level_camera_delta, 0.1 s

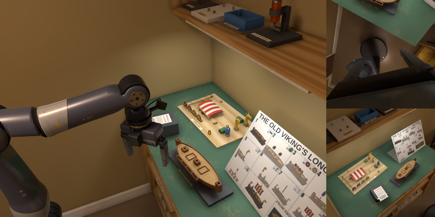R -112 547 570, 0 100 0, 89 0 -46, 110. Base. Camera 891, -7 56 83, 99 12 0

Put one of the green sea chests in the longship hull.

R500500500500500500500 B515514484
